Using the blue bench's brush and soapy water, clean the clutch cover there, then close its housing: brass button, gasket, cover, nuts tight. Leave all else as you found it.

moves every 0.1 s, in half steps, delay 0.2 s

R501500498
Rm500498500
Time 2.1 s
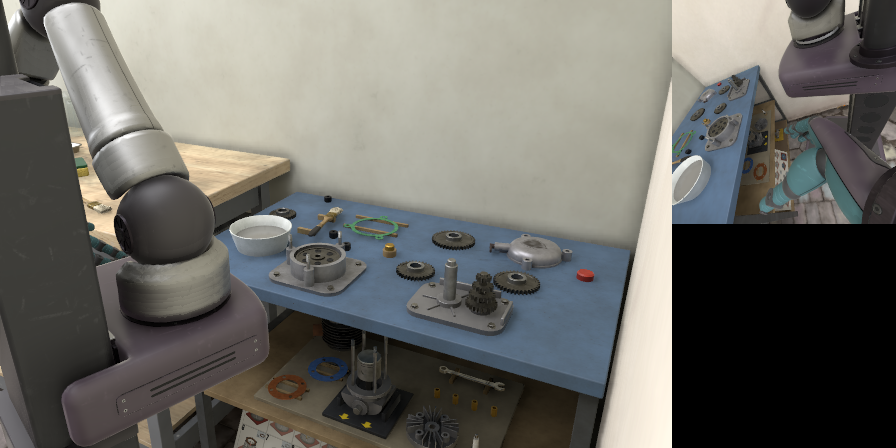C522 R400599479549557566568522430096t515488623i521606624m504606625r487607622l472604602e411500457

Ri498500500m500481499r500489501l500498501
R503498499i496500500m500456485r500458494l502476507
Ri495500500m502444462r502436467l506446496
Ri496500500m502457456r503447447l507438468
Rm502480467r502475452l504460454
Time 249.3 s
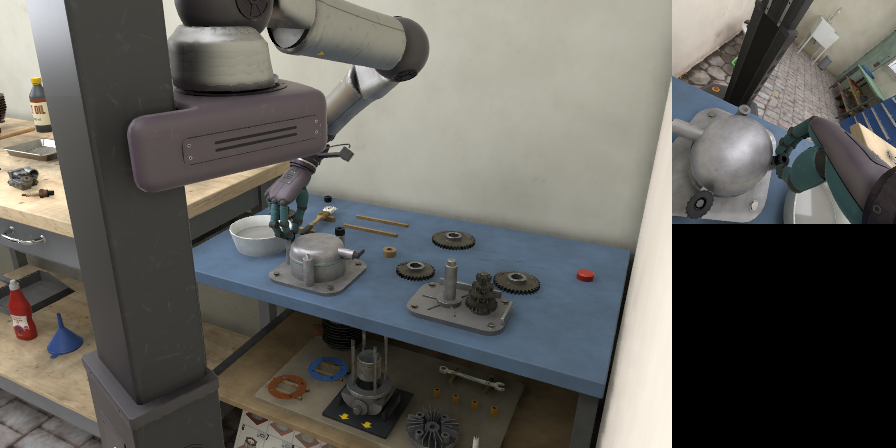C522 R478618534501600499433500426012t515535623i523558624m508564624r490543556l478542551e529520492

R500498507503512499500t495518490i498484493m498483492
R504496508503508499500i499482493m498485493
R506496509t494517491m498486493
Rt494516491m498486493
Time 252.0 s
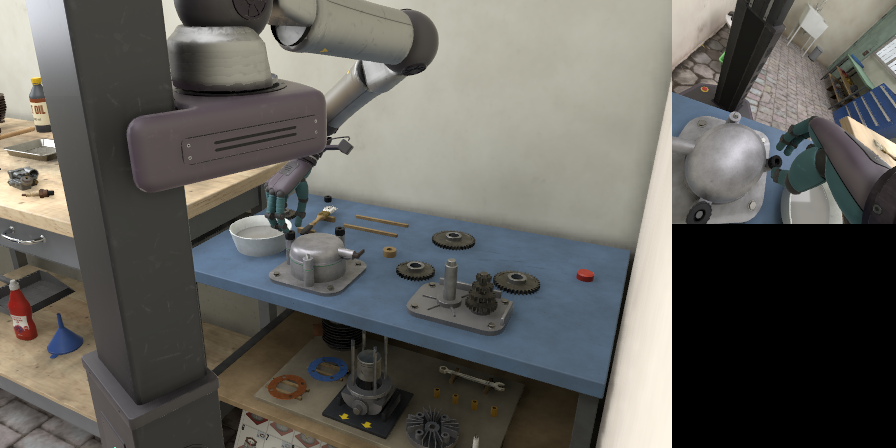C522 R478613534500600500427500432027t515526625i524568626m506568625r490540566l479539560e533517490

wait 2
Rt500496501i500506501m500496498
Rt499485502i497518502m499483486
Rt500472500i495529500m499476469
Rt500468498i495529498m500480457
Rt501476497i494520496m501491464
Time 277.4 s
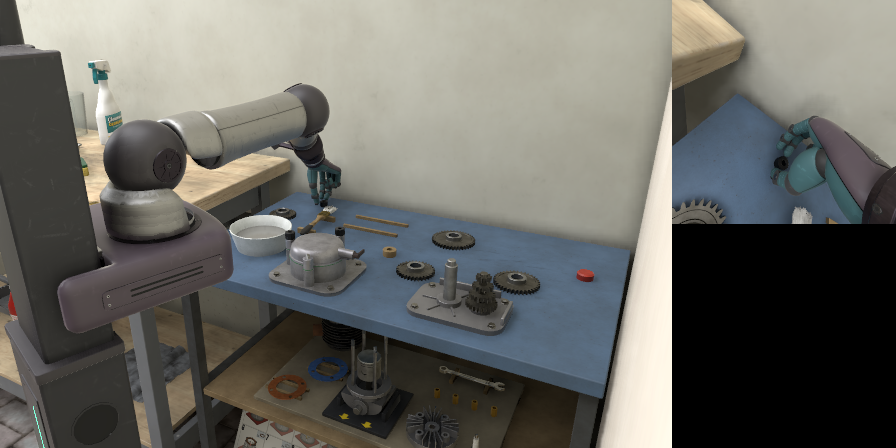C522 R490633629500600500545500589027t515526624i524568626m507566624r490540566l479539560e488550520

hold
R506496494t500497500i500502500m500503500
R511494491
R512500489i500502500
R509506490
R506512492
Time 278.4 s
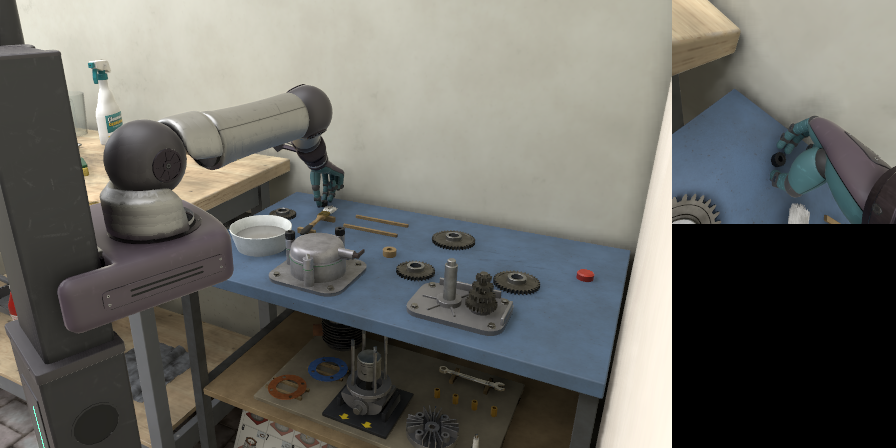C522 R493634628500600500545500589033t515523624i524571626m507571625r490540566l479539560e489550519

R499498497
hold
Rt500511500i500489500m500489500
Rt500510498i499494499m499495499r500500499l500500499
Rt500504500i500495500m500496500r500500501l501500500
Rt500503500i500495500m500495500l501500500
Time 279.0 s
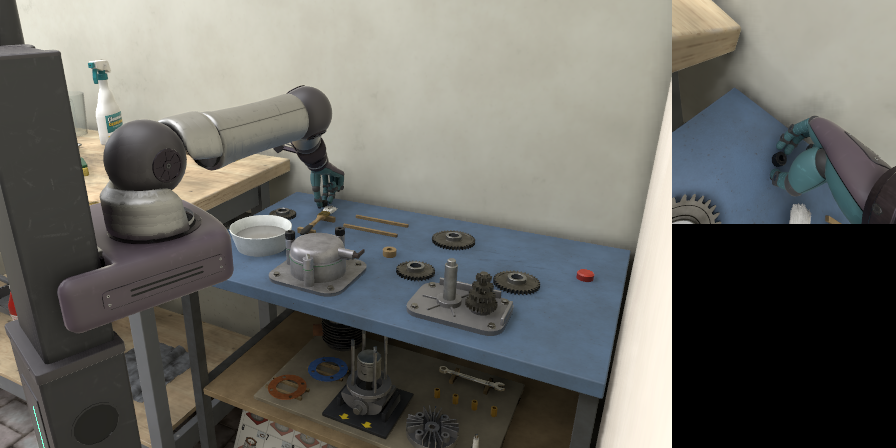C522 R493635628500600500545500589024t515527624i524566626m507566626r490540566l479539560e489551519

Rt501511497i499492498m500493498r500500499l500500499
Rt502522492i498487495m499488495r500500497l500500497
Rt502523491
Rt503524490i498488495m499490495r500500497l501500497
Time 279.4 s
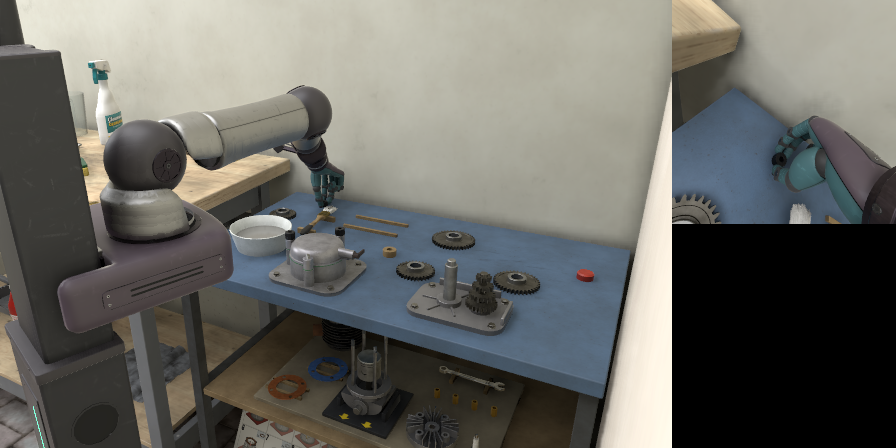C522 R493635628500600500545500589015t515531624i524561625m507562625r490540566l479539559e489551519

Rt503525490i498487496m500489495r500500497
Rt503525489i497486495m500488494l501501498
Ri497485495r500500497l500500498
Rt503524490i497486495l500500498
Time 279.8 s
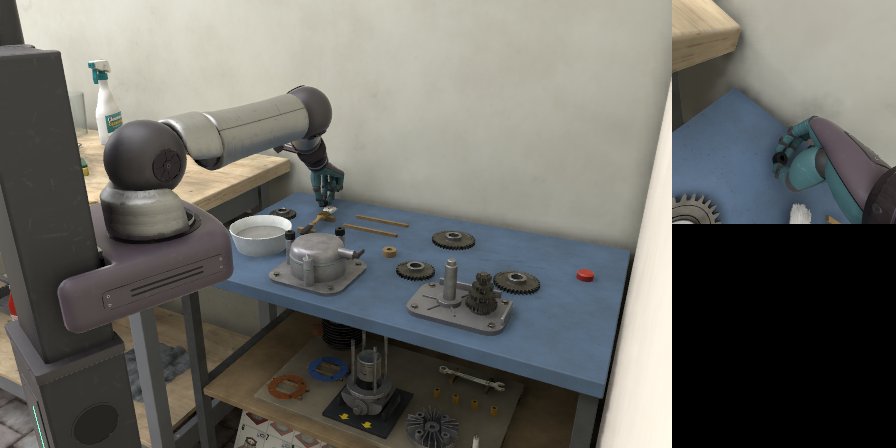C522 R493635628500600500545500589013t515533623i524562625m506562625r490540562l479539556e489551519

Rr500500497l500500498
R499492497e498498503
R499482497t502523491m499489495r500501498l500501498e498488503
R499470497e498476503
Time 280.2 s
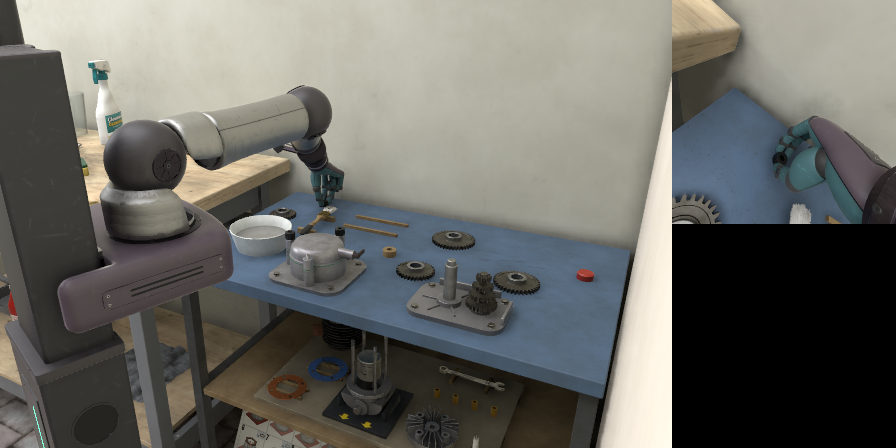C522 R493635628500600500545500589014t515533623i524562625m506562624r490540559l479540553e489551519

R499458497e499462502
R499448497m500488495r499501499l500501499e498452503
R499436497e499444502
R499428497t503524490r499501499e499438502
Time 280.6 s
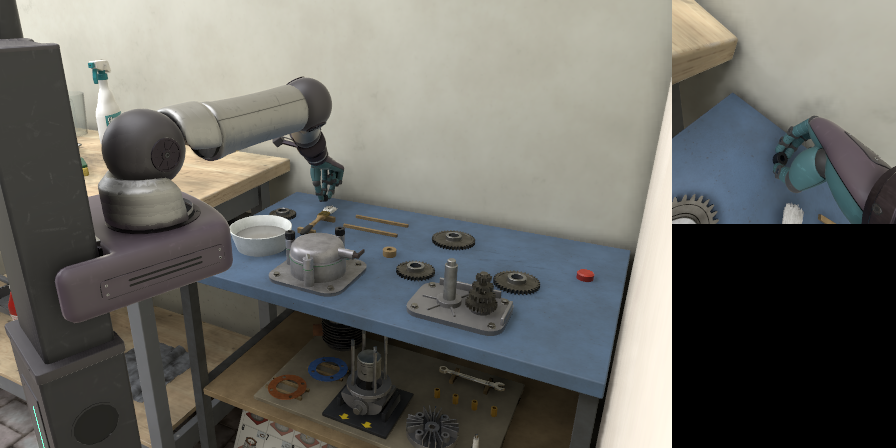C522 R493630628500600500545500589013t515533623i523562625m505562624r491541557l479541552e489547519

R499432497e499442502
R501442496e500448500
R501448496t502525489m500488494r500502499e499454502
R499456497e499462502
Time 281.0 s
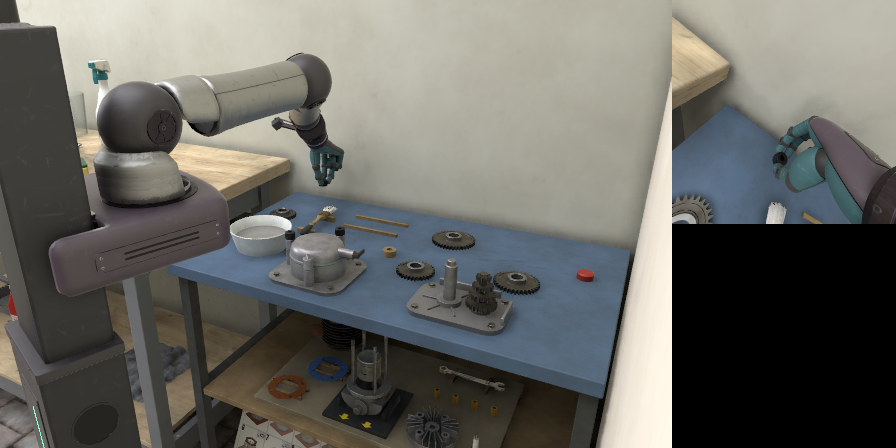C522 R493620628500600500545500589014t515533623i523562625m506562625r490542556l478541551e489536519

R499452497e498458503
R499450497e498456503
R499450497e498456503
R499448497e498454503
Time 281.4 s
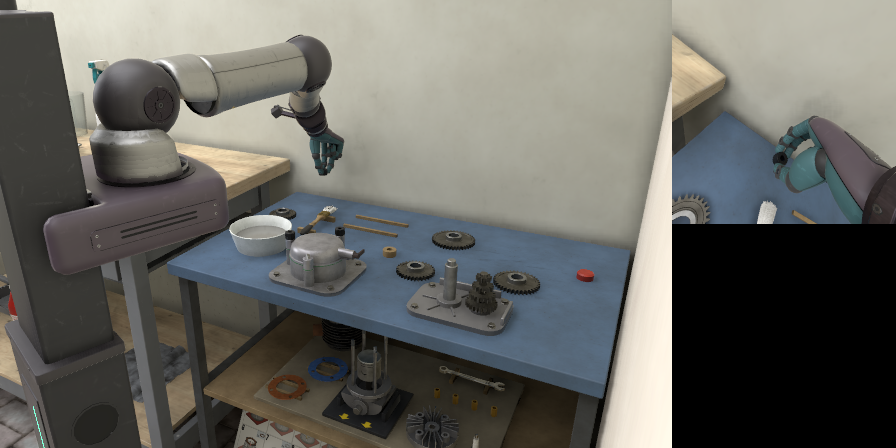C522 R493611628500600500545500589013t514534623i524562625m506562625r490543556l478541551e489528519

R498444496e499450502
R499444497e498450503
R499442497e499448502
R501440496e499446502
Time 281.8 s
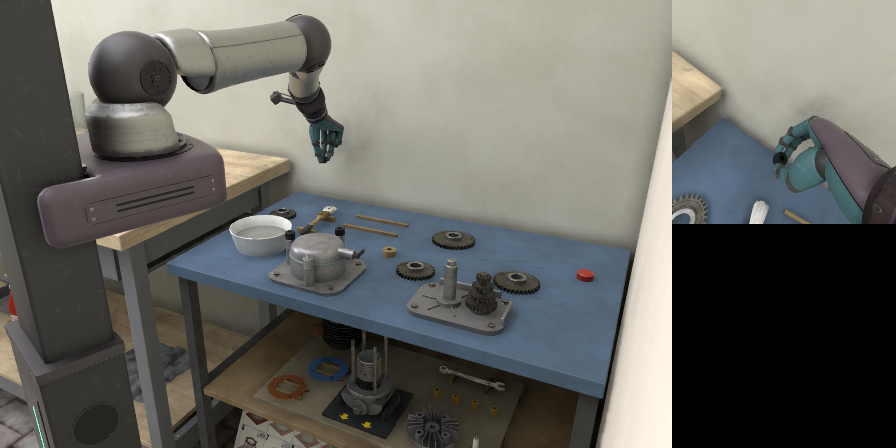C522 R493602628500600500545500589013t514534623i524562625m506562625r490543556l478541551e489519519

R499444497e498450503
R501444496e499450502
R499450497e498454503
R499446497e498450503
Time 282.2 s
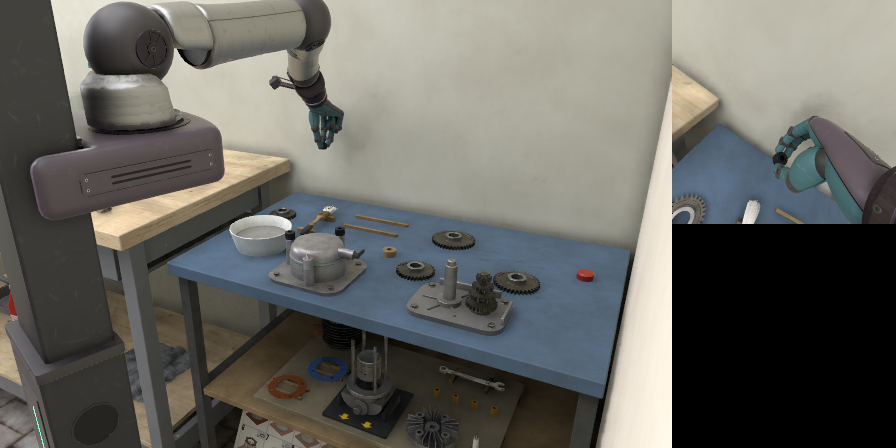C522 R493592628500600500545500589013t514534623i524562625m506562625r490543556l478541551e489510519

R499446497e498450503
R499448497e498450503
R499458494e498460503
R499472494e498474503
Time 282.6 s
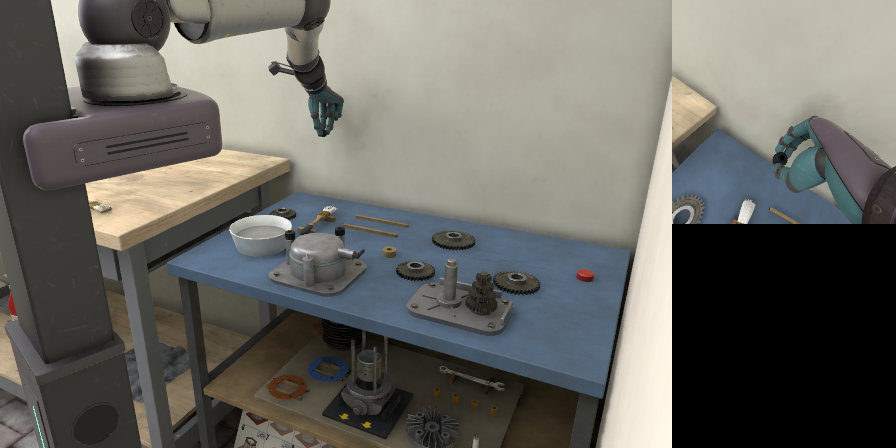C522 R493584628500600500545500589013t514534623i524562625m506562625r490543556l478541551e489501519

hold
hold
R499494497
hold
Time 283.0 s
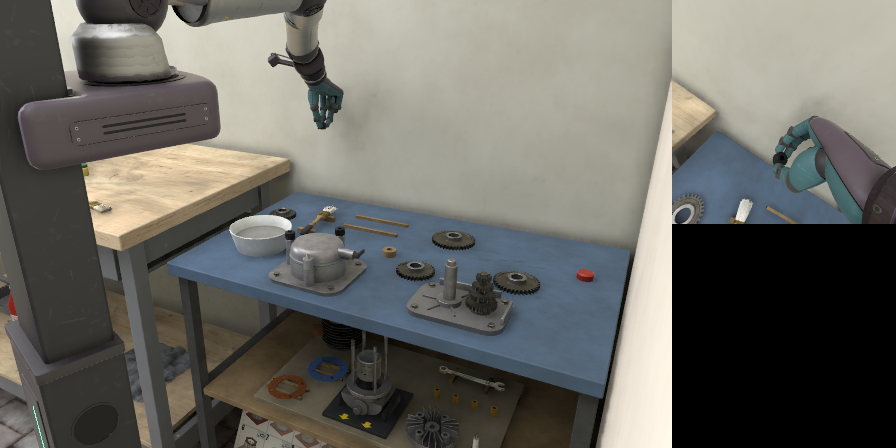C522 R493580628500600500545500589013t514534623i524562625m506562625r490543556l478541551e489495519

Rt504524490i498485494m499487494
hold
hold
R499488494
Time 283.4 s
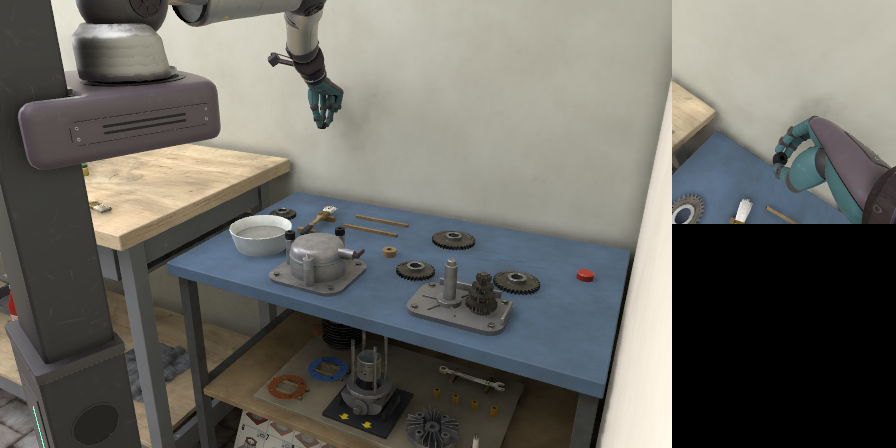C522 R493579628500600500545500589013t514534623i524561625m506562625r490543556l478541551e489495519

R500476490
R500464471
R501462445
R499470412
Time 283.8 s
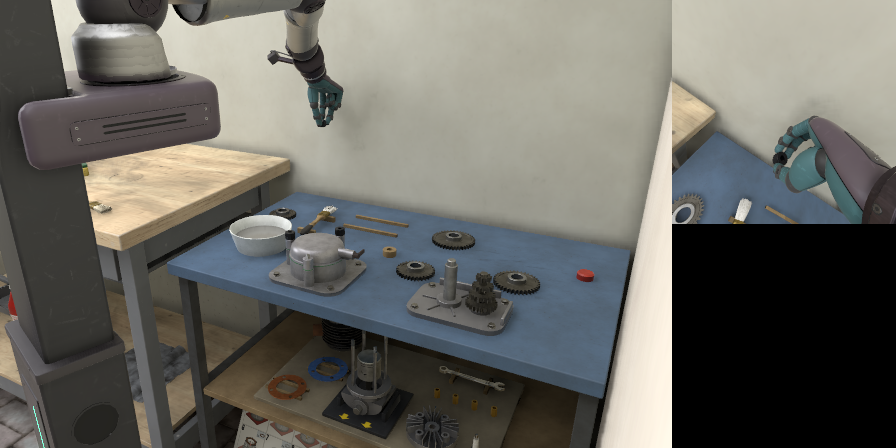C522 R493577627500600500545500589013t515534623i525561625m506562624r490543556l478541551e489494519

R498482385
R497492368
R498496364498502499500e550438418
R497498361e547448416
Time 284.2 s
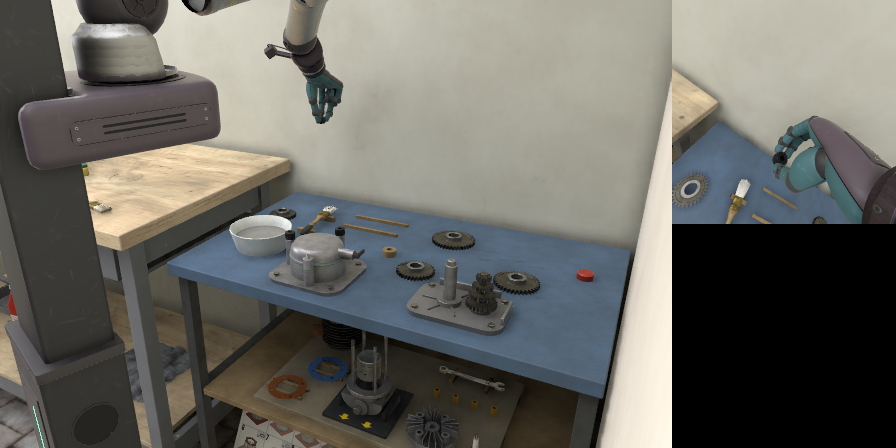C522 R492573613500600501545499589013t515534623i525561625m506562624r490543556l478541551e497483510

R497500361
R497498361
R497498361499500502500
R496498362499502502500e534472407
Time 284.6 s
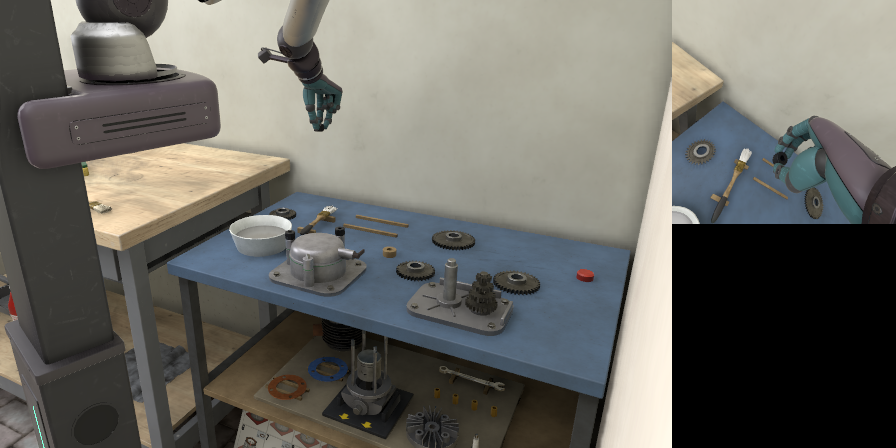C522 R492573590501600500546499589013t515534623i525561625m506562624r490543556l478541551e505473496

R496500362e533478401
R498498364e528480398
R499498362e522482396
R497500361e518484391
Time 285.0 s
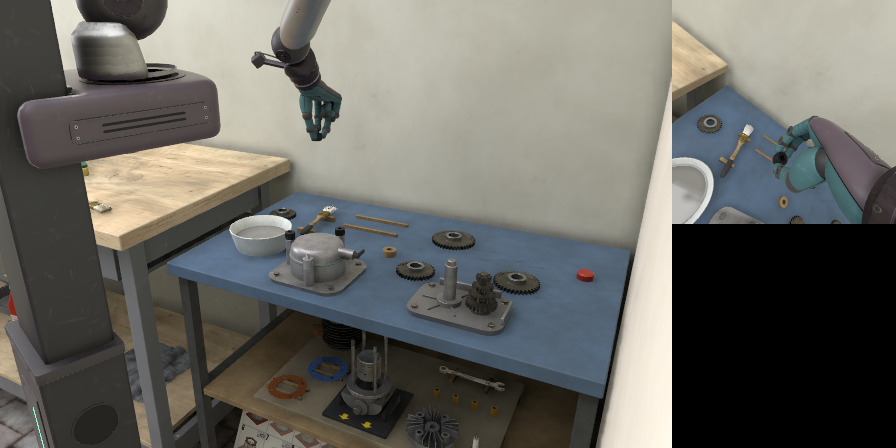C522 R491573569500600500547500588013t515534623i525561625m506562624r490543556l478541551e511467479

R496500362e513488388
R496500362500502500500e507490386
R498500364e500490379
R497510365e496502377
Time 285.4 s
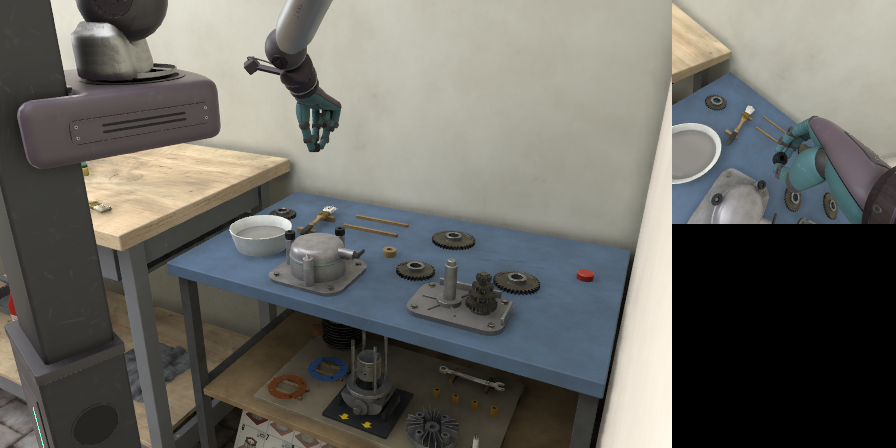C522 R491573543500600500547500588013t515534623i525561625m506562624r490543556l478541551e514465461

R497524368e495518376
R496548381e500550386
R497576401497502501500e509584400
R498602431
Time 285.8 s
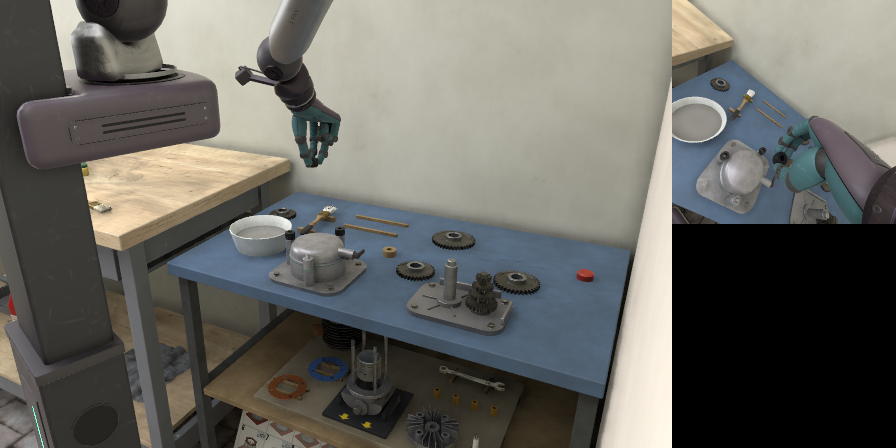C522 R491575520500600500548499588013t515534623i525561625m506562624r490543556l478541551e514465439

R497620462
R497624483e517636482
R496620495
R498600499
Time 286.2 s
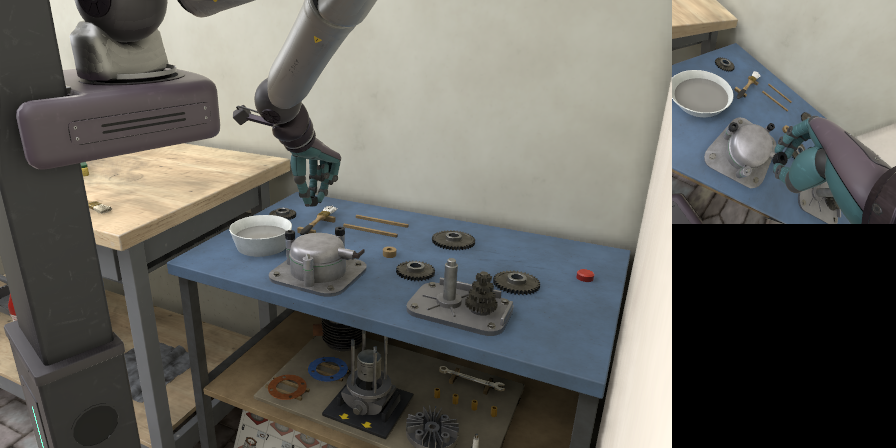C522 R491592509500600500549500587013t515534623i525561625m506562624r490543556l478541551e516482426

R498578499
R498552499
R498532499
R498514499
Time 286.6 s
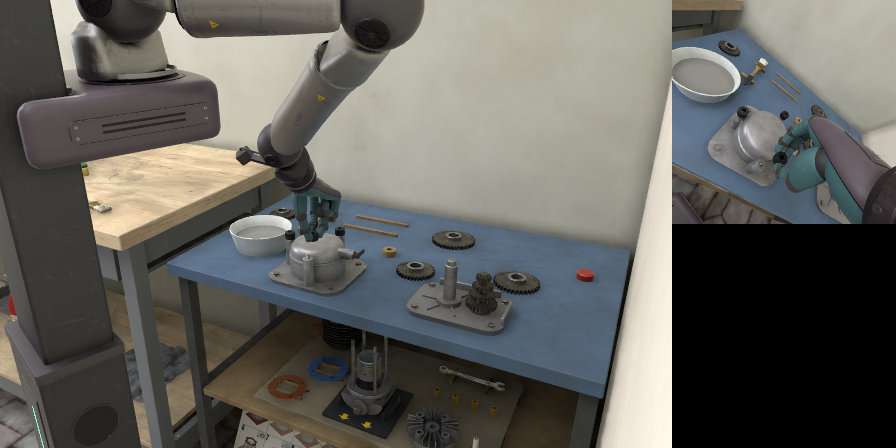C522 R490609509500600499549501587013t515534623i525561625m506562624r490543556l478541551e517501426

R498506499
hold
hold
R498498499
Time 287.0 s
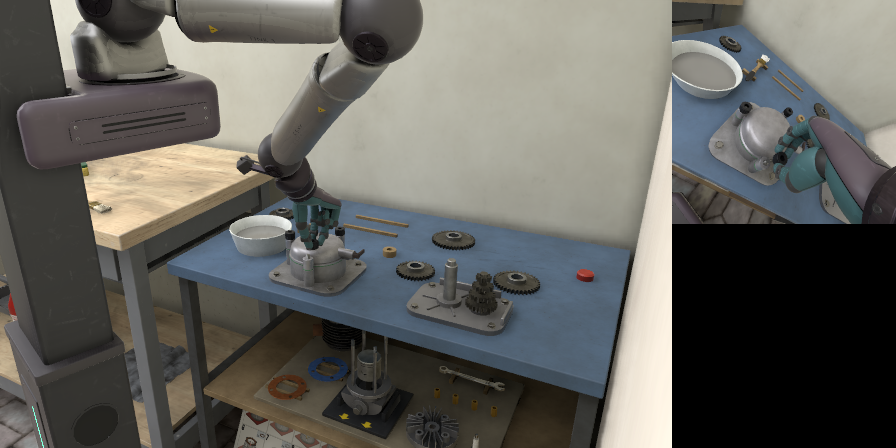C522 R490613509500600499549501587013t515534623i525561625m506562624r490543556l478541551e517505426

hold
hold
Re509480530
Rt504525490i496485494e517456560
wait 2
Re514438604
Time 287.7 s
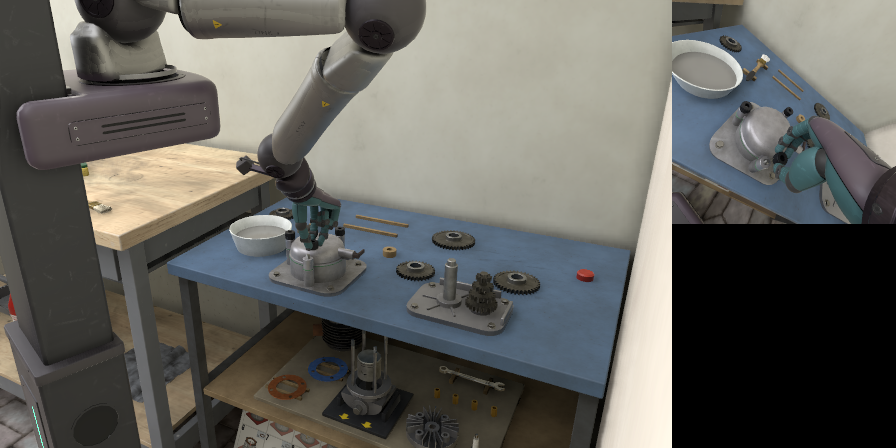C522 R490612509500600499549500587013t515533623i524561625m506561624r490543556l478541551e518502430

Re510416661
R499498502e502408680
Re486436650
Re476448631
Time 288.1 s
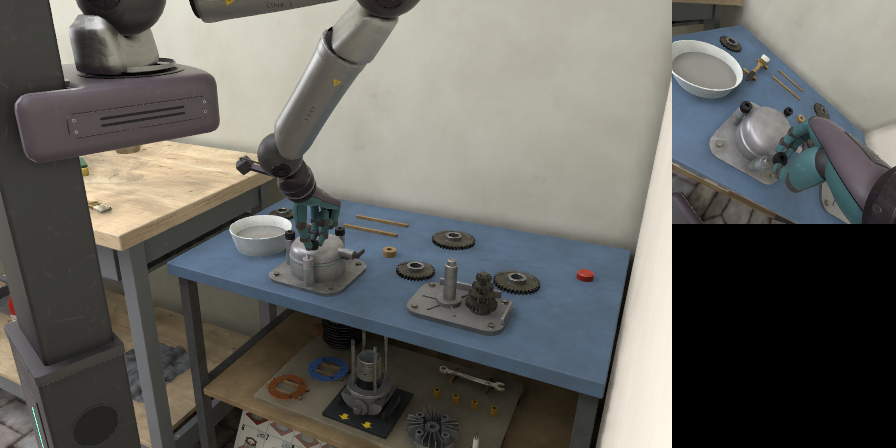C522 R490613508500600499548500588013t515533623i523561625m505561624r490543556l478541551e521493445

Re469456629
R498498499e461466626
Re452474625
Rt502526489e453480608
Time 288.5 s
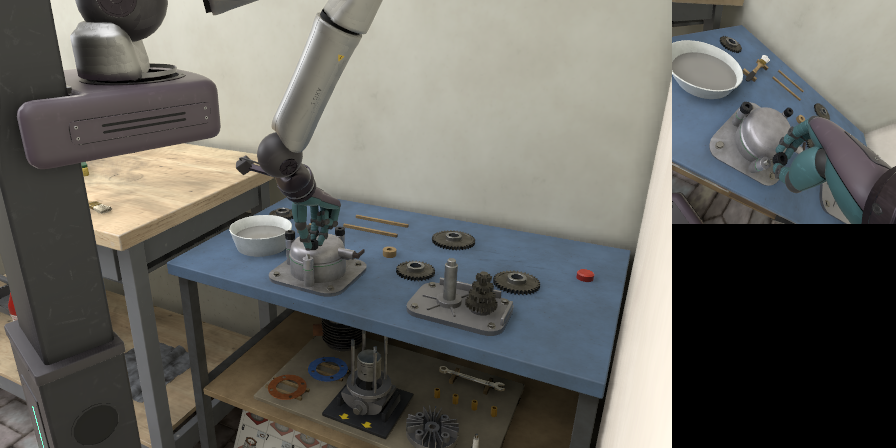C522 R490613509500600499549501587013t515533623i523561625m505561624r490543556l478541551e518483470

Re466488571
hold
hold
hold
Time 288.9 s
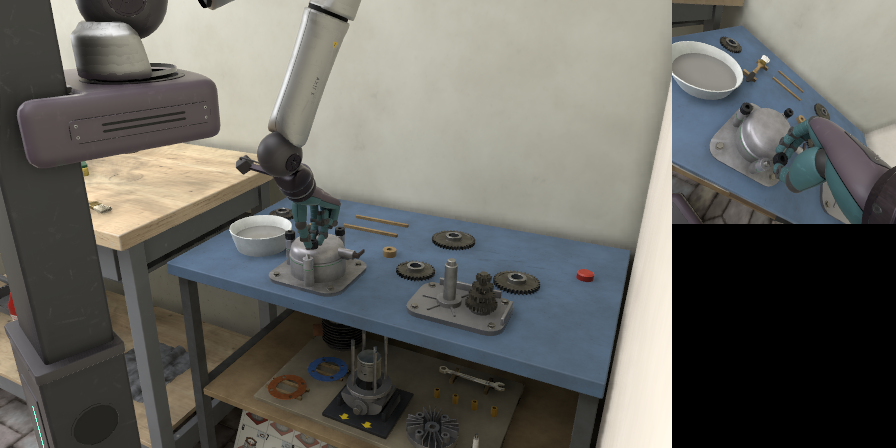C522 R490612509500600499549501587013t514533623i523561625m505561624r490543556l478541551e511479488

hold
hold
R491504499502500501500
R487510498
R483514496
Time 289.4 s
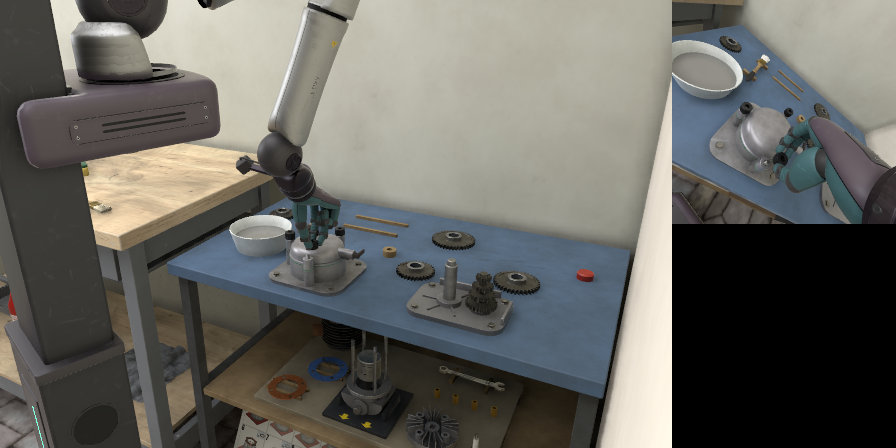C522 R490613509500600499549501587013t514533623i523561625m505561624r490543556l478541551e510479489

R485514497
R489512498
R494510498
R498510499
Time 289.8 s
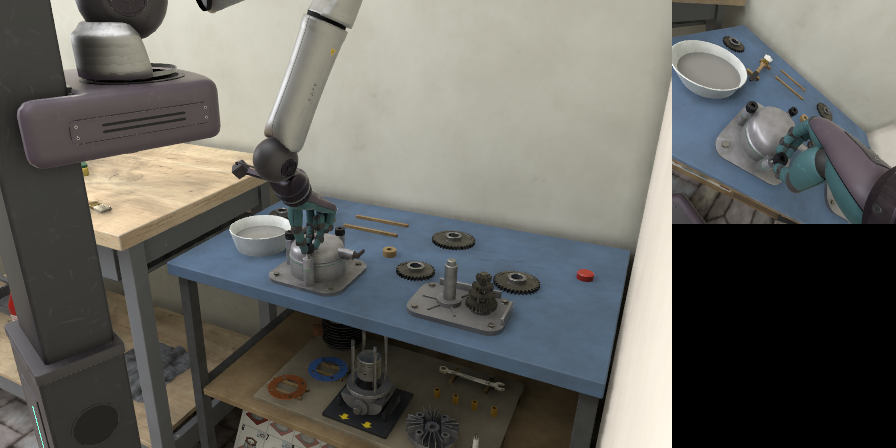C522 R488615509500600500549500587013t514533623i523561625m505561624r490543556l478541551e511482490

R500508500502502501500
R500504500502516501500
R498502499500534500500
R498498499500560500500
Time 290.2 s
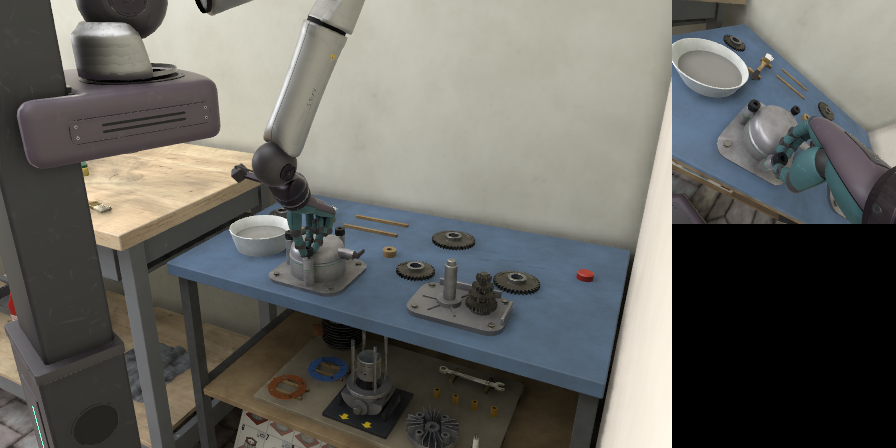C522 R488617509499600500549500587013t514533623i523561625m505561624r490543556l478541551e511484490

R500498500500584500500
R500498500500604500500
R500498500500618500500
R501498498500624500500e503544499
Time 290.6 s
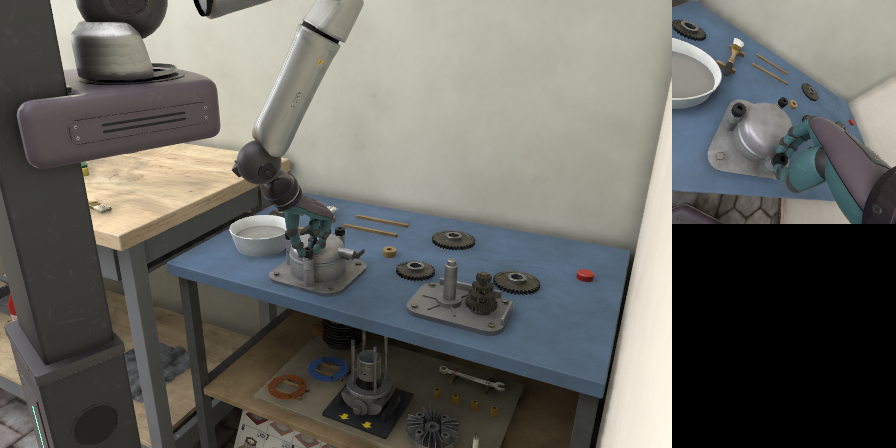C522 R488617509499600501577500563014t514533623i523561625m505561624r490543556l478541551e511488491

R503498499500626500500
R504498498499626502500
R502498497499626502500e513544473
R502498497499626502500t504526489i499486495
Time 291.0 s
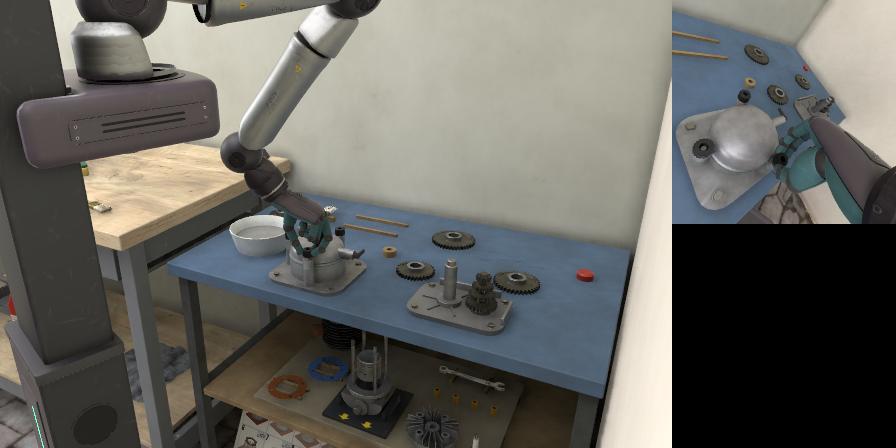C522 R488617509500600501600500496014t513533623i522561625m505561624r490543556l478541551e511495492

R503498495500626500500e516552458
R503498495500626500500
R503498495500626500500
R503498495501626503500t504525490i497488495m500489495
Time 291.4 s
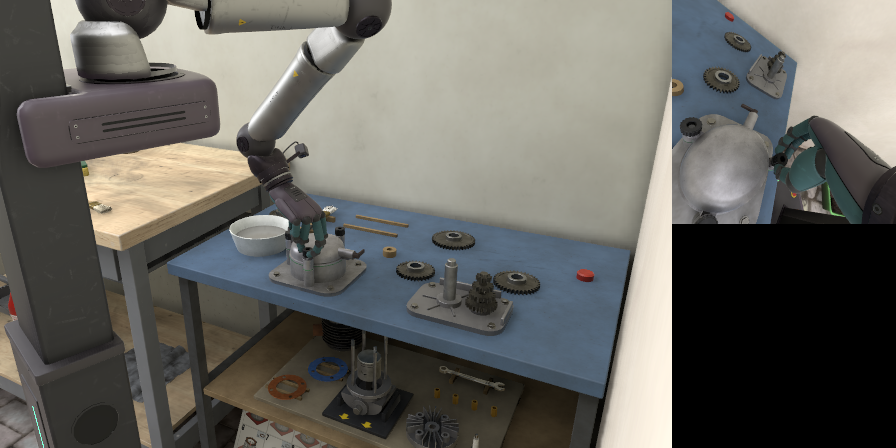C522 R488617509500600501571501430013t513533623i524560625m505561624r490543556l478541551e513503487

R502498494501626503500e517544432
R502498494502626501500
R502498494500626500500
R502498494500624500500e512538407
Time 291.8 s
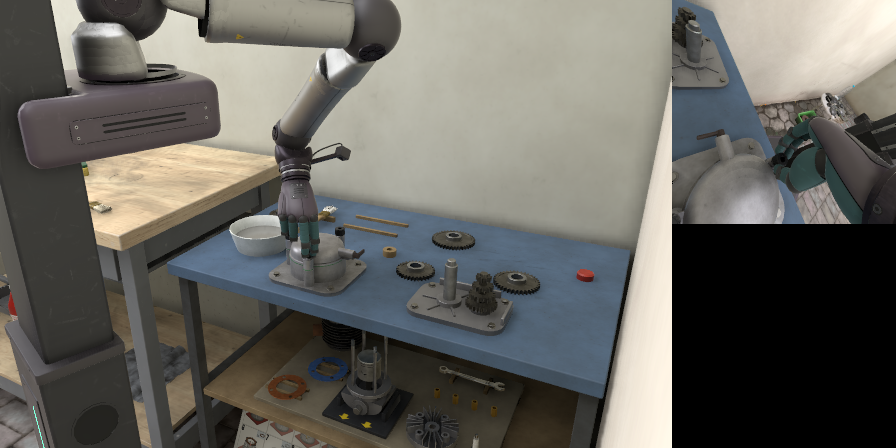C522 R488617509500600501515501401013t513532623i523560625m506561624r490543556l478541551e516510478

R500498493501624503500
R500498493502626501500
R500498493502626501500
R499500494499626502500
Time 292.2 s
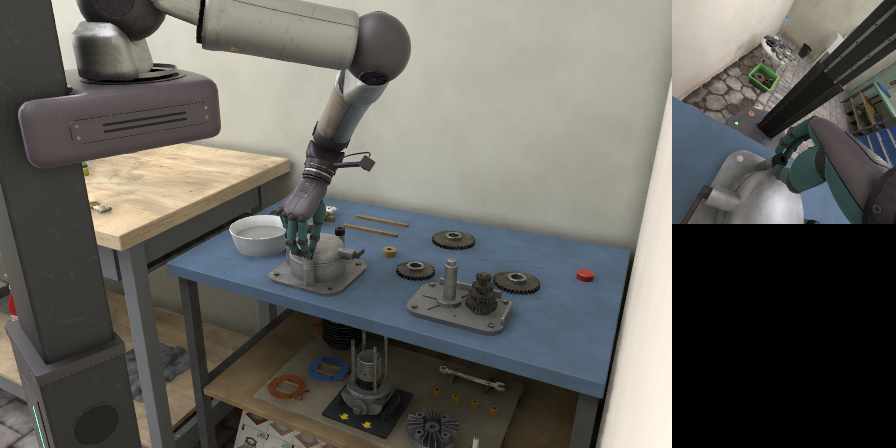C522 R488617509500600501437501422014t513532623i523560624m506561624r490543556l478541551e518516463

R501500496499624502500
R501498496499608502500e482520384
R501498496502588501500
R501498496502556501500t506525490
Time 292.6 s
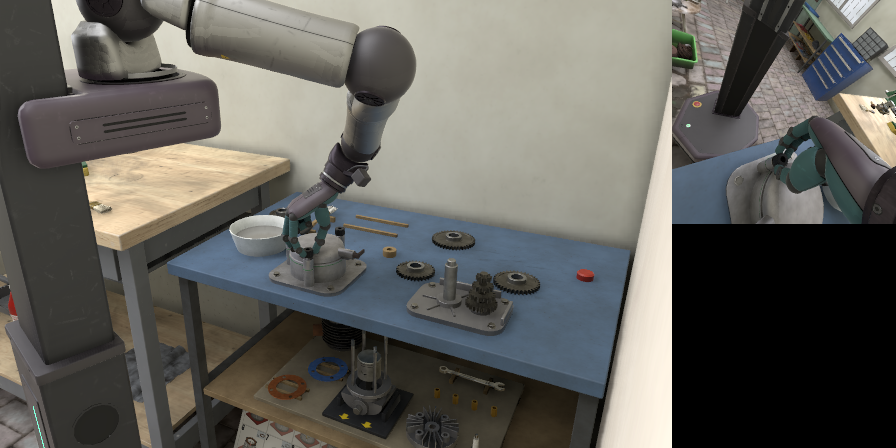C522 R488617509500600500403500476013t513532623i523560624m506561624r490543556l478541551e518520444

hold
hold
hold
hold
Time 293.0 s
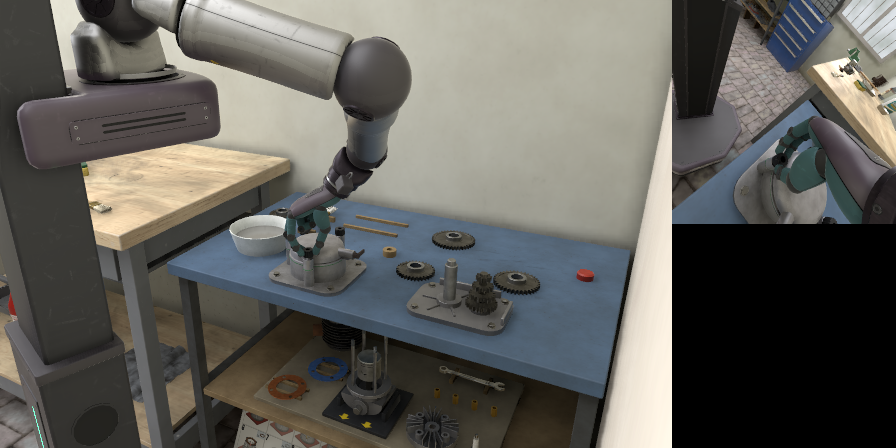C522 R488617509499600501401499515014t512533623i523560624m506562625r490543556l478541551e515523431

R501498496499496497500t503513496i499494498m500494497
R501498496499490497500t499500500i500499500m500499500
R501498496499478497500t500498500i500502500m500502500
R499500497500466500500t500496500i500504500m500504500
R501500498500440500500t501496500i500504500
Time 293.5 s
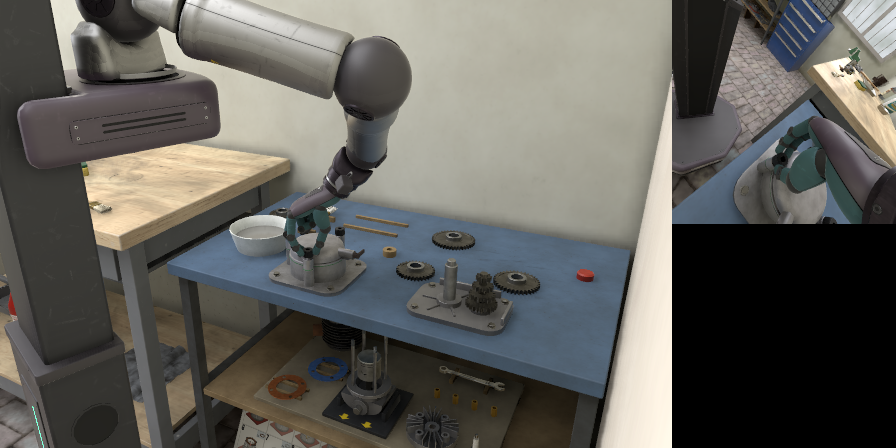C522 R488617509500600501401500514015t512532623i523561625m506562625r490543556l478541551e515522431

R500498500501416498500
R499498502501392498500t501498500i500502500m500501500r500498502l500499501
R497498501499380497500t502498500i500502500m500501500r500499504l500499503
R497498501498372499500r500498507l501498507e502478622
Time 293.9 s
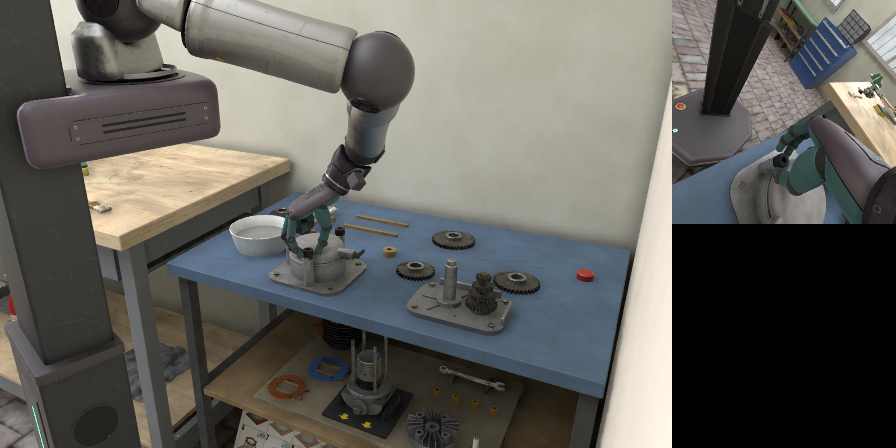C522 R489617508500600501401500484023t512528623i523565625m506566625r490543556l478541551e517521440

R500496500498370499500t502499501
R498496499498368499500i500501501m501501501r500500504l500500503
R498496499498368499500r500500502l500500502
R497498501499368497500i500501500r500500502l500500502e486464589
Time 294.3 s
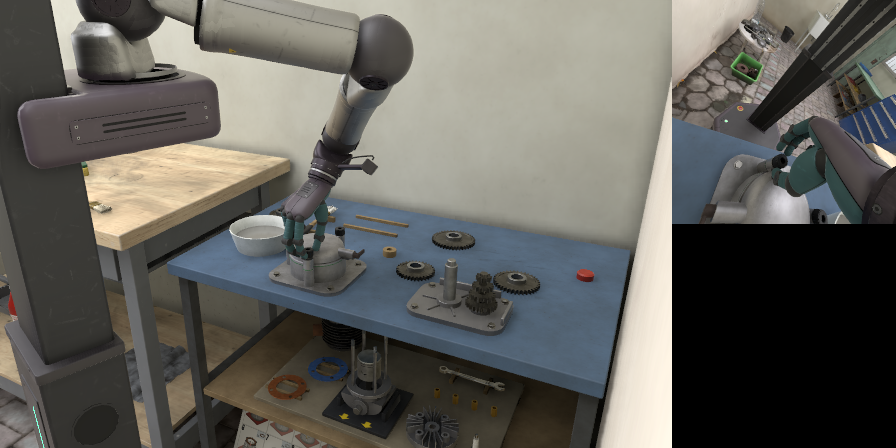C522 R488617509500600501438501422026t514526624i523567625m506567625r490541562l479539557e518517460

R497498501499370497500
R497498501500370500500r500500502
R498498499500370500500r500499501
R497498498498368499500r500499501e482456555
